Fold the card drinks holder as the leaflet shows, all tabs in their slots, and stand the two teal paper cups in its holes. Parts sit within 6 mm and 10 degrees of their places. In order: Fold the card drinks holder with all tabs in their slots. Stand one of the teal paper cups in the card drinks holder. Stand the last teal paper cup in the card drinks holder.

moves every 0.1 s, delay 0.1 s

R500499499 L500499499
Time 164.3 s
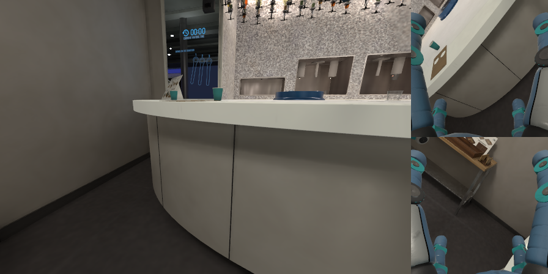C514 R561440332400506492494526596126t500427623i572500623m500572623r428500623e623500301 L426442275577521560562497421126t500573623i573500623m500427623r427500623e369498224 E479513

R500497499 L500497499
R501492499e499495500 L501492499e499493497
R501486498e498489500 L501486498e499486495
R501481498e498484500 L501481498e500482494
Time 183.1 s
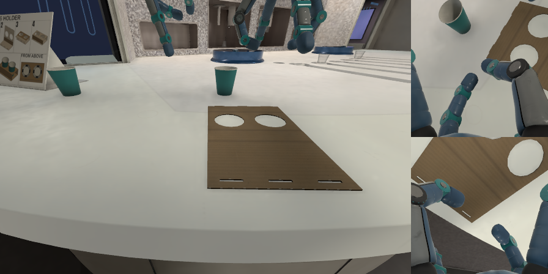C532 R530503324500600499600500500044t500471611i592500612m500529611r410500614e595462296 L494489343551564557584474453011t500512623i595500610m500488623r405500610e402481291 E500531

R502529524 L502536530
R498524519 L498532527
R499525521 L499532526
R500526523 L499531526
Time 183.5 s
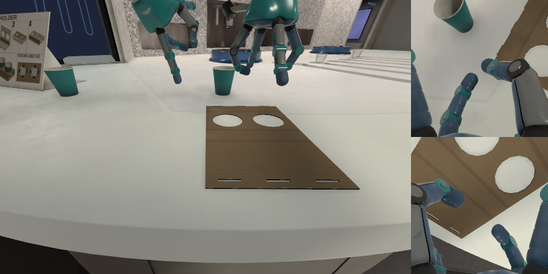C532 R531515334500600498600500499044t500471611i592500612m500529611r410500614e592468296 L495504356551564557584474453011t500512623i595500610m500488623r405500610e406487292 E500531

R501526523 L499519516
R501523520
R500513510
R501504502501501500500 L501498498
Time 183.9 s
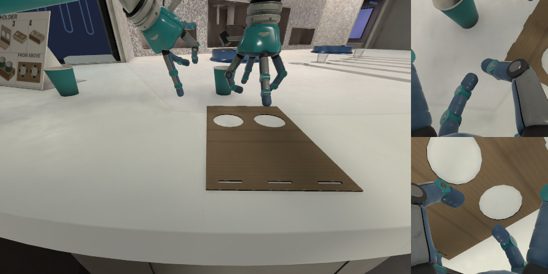C532 R531526343500600498600500499044t500471611i592500612m500529611r410500614e587473297 L495511361552564557584474453011t500512623i595500610m500488623r405500610e408491291 E500531

hold
R501499499
L501498499
R501500498 L501498499499500499500
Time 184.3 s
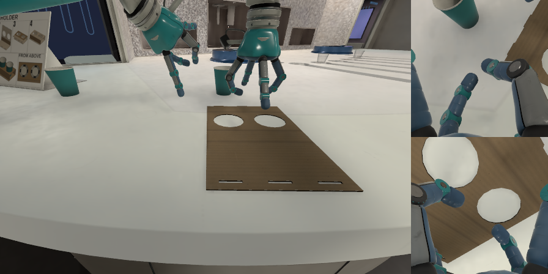C532 R532527343500600499600500498044t500471611i592500612m500529611r410500614e586474297 L495512361552564557584474453011t500512623i595500610m500488623r405500610e409491292 E500531

R502511499 L496501501496495492500
R503524500 L491505503492489484500
R502529499499501500500 L488509504490487481500
R501527499 L489509503490487480500
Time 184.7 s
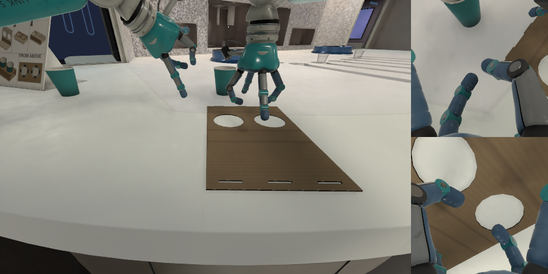C532 R532534343500600498600500498044t500471611i592500612m500529611r410500614e587477296 L493513362555561557583457465011t500512623i595500610m500488623r405500610e407495290 E500531

R501521499 L490510501490487480500
R501516499 L490512500490487481500
R500512499 L491514499490487481500
R500512498 L493515498490487480500
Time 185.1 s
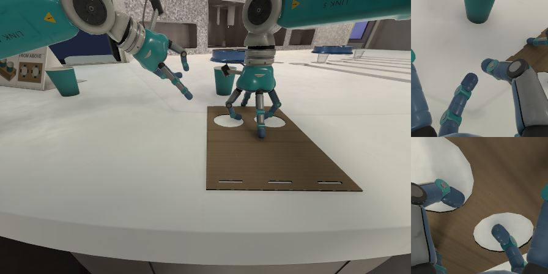C532 R533543344500600498600500497044t500471611i594500610m500529611r410500614e586482296 L488518364560553560571430490011t500512623i595500610m500488623r405500610e405505285 E500531

R501510498i502500498r496500496 L494516497490487480500
Ri498500502r496500496 L494517496490486481500
Ri498500502 L496518495490486481500
Ri499500501r495500496 L497517495491488482500
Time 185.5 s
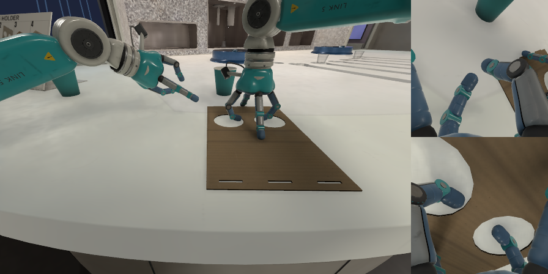C532 R533543344500600498600500497044t500472610i597500608m500529610r407500612e586483296 L485527362562543565543412518011t500512623i595500610m500488623r405500610e406520275 E500531

Ri499500500 L498511497494493488500
Ri499500500m500500502r495500496
Rt500499502r496500496
Ri498500501r499500498
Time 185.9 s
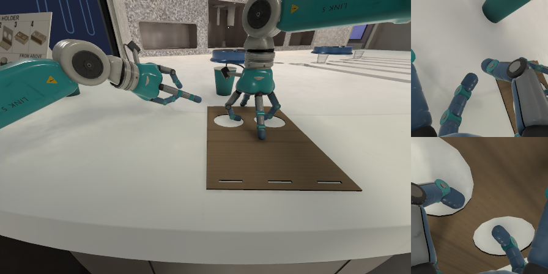C532 R533543344500600499600500497044t500472610i596500608m500529610r403500608e586483296 L485530361562540567532409525011t500512623i595500610m500488623r405500610e407525272 E500531

Rt500499503i498500501r501500500
R501508498i498500501m500500503r501500501
Ri498500501r501500501
Ri498500501 L501500501
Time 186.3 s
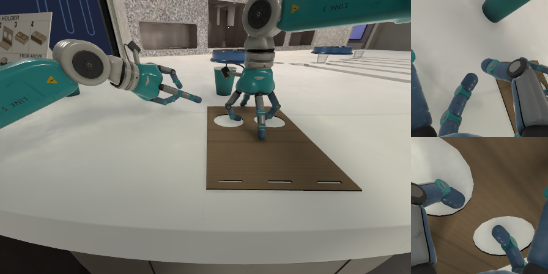C532 R533543344499600500600501497044t500472610i596500609m500529610r403500608e586483296 L485530361562540567533409525011t500512623i595500610m500488623r405500610e407525272 E500531

Rt500499503i498500500m500499503r500500501
Ri498500500
Ri498500500
Ri502500495
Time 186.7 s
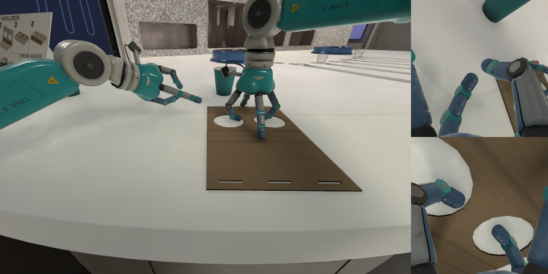C532 R533543344500600500600500497043t500472611i595500610m500529611r403500608e586483296 L485530362562540567533409525011t500512623i595500610m500488623r405500610e407525272 E500531

R501507498t500498503i504500494m500500503
R501503497i504500494
R501502497t500505501i502500498m500495501
R501502497t500506500i501500499m500494500
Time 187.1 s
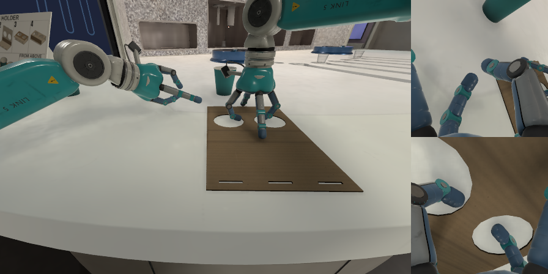C532 R533543344500600499600500497043t500471612i596500609m500528612r404500608e586483296 L485530362562541567533409525011t500512623i595500610m500488623r405500610e407525272 E500531

Rt500506499m500494499
Rt500504499i501500499m500494499
Rt500498500m500495500
Rm500495500
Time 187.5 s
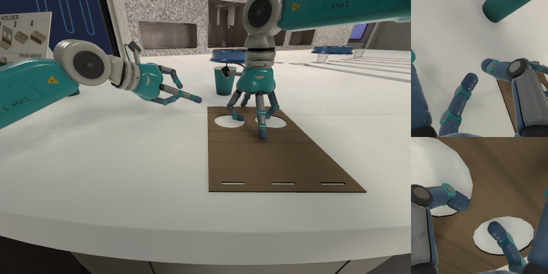C532 R533543343500600498600500497031t500477611i596500609m500522611r404500608e586483296 L485530362562541567533409525011t500512623i595500610m500488623r405500610e407525272 E500531

Rm500495500
hold
Rm500496501
Rm500496501
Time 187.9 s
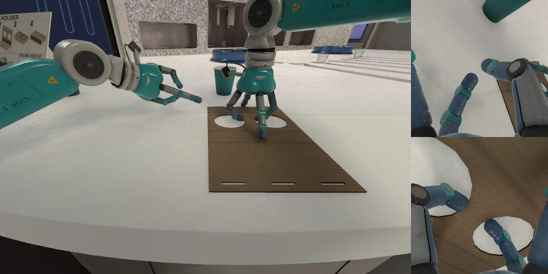C532 R533543343500600499600500497027t500476610i596500609m500516611r404500608e586483296 L485530362562541567533409525011t500512623i595500610m500488623r405500610e407525272 E500531

Rm500498501
R499501498t500503500m500498499r501500501
Rt500505499i498500502m500496497r504500503
R499501498500500500500i496500503r505500504
R500500498t500505498i495500504m500493496r505500504
R500497498500500501500t500505498i494500505m500491495r505500504
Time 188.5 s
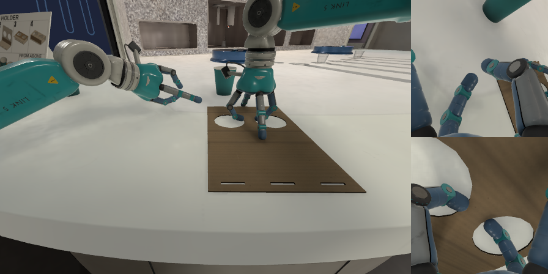C532 R533543343500600499600500497026t500477611i595500609m500516611r407500611e586483296 L485530362562541567533409525011t500512623i595500610m500488623r405500610e407525272 E500531

R500494498500500502500t500506498i495500504
R501492498501500503500i495500504r505500504
R501491499501500504500t500505498i495500504m500493496r505500504 L501502498
R501491499501500506500t500505497i495500504r505500504 L501511498
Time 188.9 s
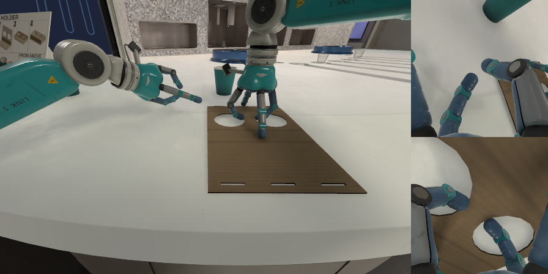C532 R533541343497600499600503498025t500477612i593500611m500516611r409500613e588482295 L485530362562541567533409525011t500512623i595500610m500488623r405500610e407525272 E500531

R501491499500500507500i495500504r506500504 L500513498
R502490499500500508500i495500504r505500503 L500506499
R502490499500500510500 L500500499
R503491499500500510500t500505497i495500504m500493496r505500503
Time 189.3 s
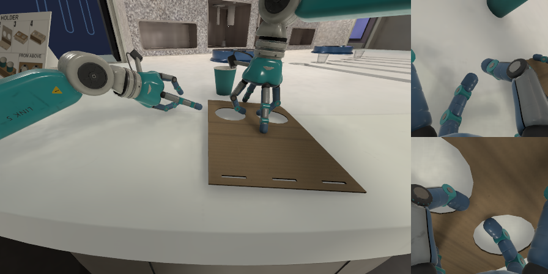C532 R533538343487599500599513498024t500478612i591500613m500515611r413500616e593482294 L485534361562541567533409525011t500512623i595500610m500488623r405500610e408526270 E500531

R502491499500500510500t500503499i496500503m500496498r506500503
R502491499500500510500t500501502i509500493m500501503r488500491
R502493499500500508500t500503503m500499504
R501496499t500503502
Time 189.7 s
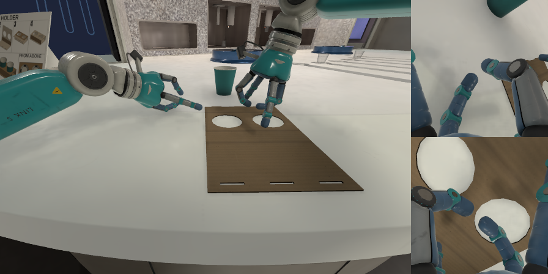C532 R534534343472596500596528498012t500483609i588500616m500509608r416500618e600484292 L485534361562541567533409525011t500512623i595500610m500488623r405500610e408526270 E500531

Rt500505500m500496501
R500498499t500505500m500495500
Rt500505500m500495500
R500498499t500500501m500503500
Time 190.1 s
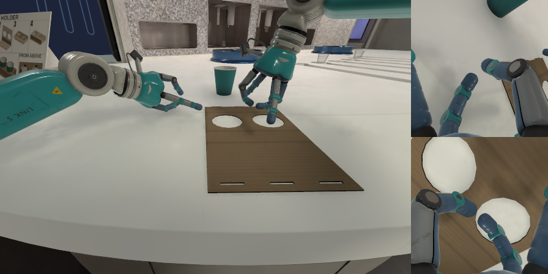C532 R534534343469595500595531498003t500489611i595500610m500506611r404500609e601484291 L485534361562541567533409525011t500512623i595500610m500488623r405500610e408526270 E500531

R499492499500500499500t500490500m500516500 L502492499504504507500
R499485499500500497500t500482501m500524500 L505485499508510515500
R498484500500499493500t500484501 L507481500510513519500
R497488500500499488500 L508481500510513520500
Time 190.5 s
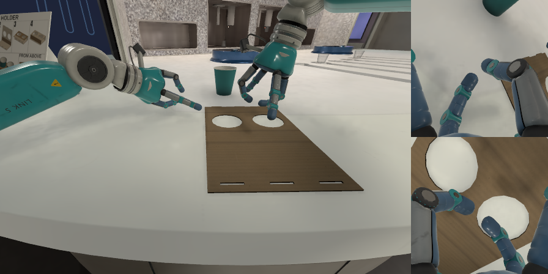C532 R534531343471596500596529498023t500480612i595500610m500517611r404500609e601482292 L486531361562543565544412517011t500512623i595500610m500488623r405500610e406522273 E500531

R495493500499499482500 L507480500510512520500
R493496500499498479500 L507480499510512519500
R495498499500498485500t500500499 L507480499510513519500
L508481499510513520500
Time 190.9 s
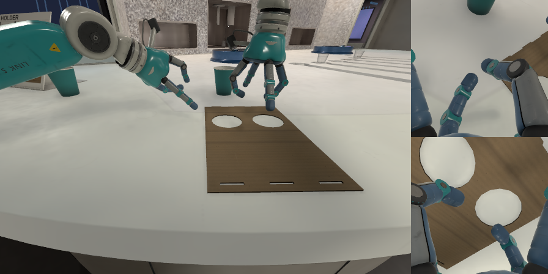C532 R532528343495600498600505499044t500471613i595500610m500529612r404500609e589475296 L489524361560552561569428493011t500512623i595500610m500488623r405500610e405510282 E500531

R501498499500500499500 L509481499510513520500
Rt500500499 L509480499510513520500
L507480499510512520500
R500499499 L506481499509512519500
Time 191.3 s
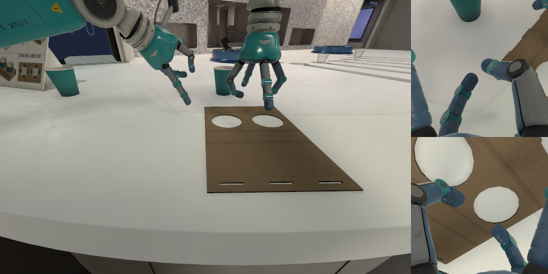C532 R532528343500600498600500500044t500471612i595500610m500529612r404500609e587474297 L493516361555560558583454468011t500512623i595500610m500488623r405500610e406498289 E500531

L505487499506508513500
L502494499503503505500
hold
hold
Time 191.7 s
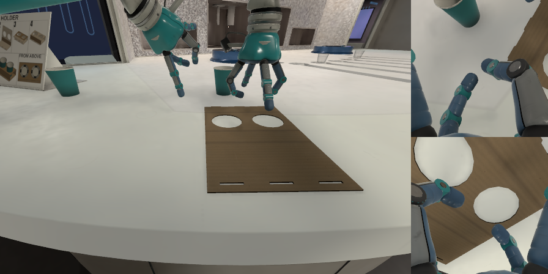C532 R532528343500600498600500500044t500471611i595500610m500529612r404500609e587474297 L495512361550564558585474455011t500512623i595500610m500488623r405500610e408490292 E500531

hold
hold
hold
L500498499
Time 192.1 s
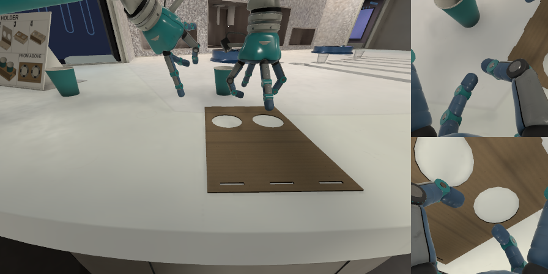C532 R532528343500600498600500500044t500471611i595500610m500529612r404500609e587474297 L495512361550564558585474455011t500512623i595500610m500488623r405500610e408490292 E500531

hold
hold
R499511499 L494502500496495492500
R499524498 L489505502492489483500
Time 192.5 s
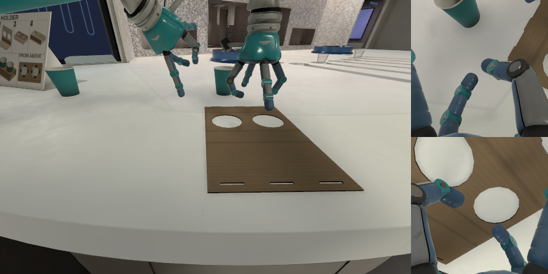C532 R532528343500600498600500500044t500471611i595500610m500529612r404500609e587474297 L495512361550564558585474455011t500512623i595500610m500488623r405500610e408490292 E500531

R498528498 L487508502490486480500
R499525498 L488509501490487480500
R500519498 L489510500490487480500
R500514498 L490512499491486480500
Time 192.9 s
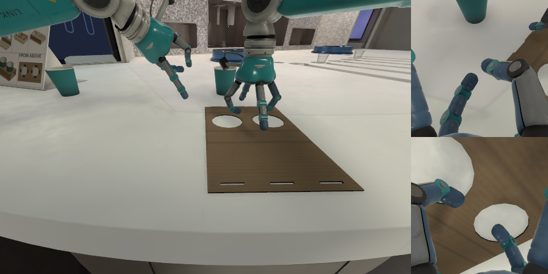C532 R532539343500600498600500500044t500471611i595500610m500529612r404500609e586480296 L490515362556558559581446476011t500512623i595500610m500488623r405500610e404499287 E500531

R500511499 L491513497491486480500
R500510499 L491515496490487480500
R500509499t500498501m500499500 L492516496490487480500
Rt500500501i499500501m500495499r501500501 L494517495491487480500
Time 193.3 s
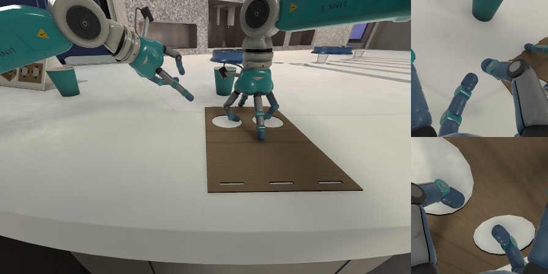C532 R532543343500600499600500500044t500471610i597500608m500529610r404500609e585483296 L486521362560550563563422501011t500512623i595500610m500488623r405500610e402511281 E500531

Rt500503499i496500504m500491498r504500503 L495518494491486480500
R501508499t500503500i493500506m500492499r505500505 L496518494491487482500
Ri493500506m500497500 L498510496494492489500
Rt500501502m500501502
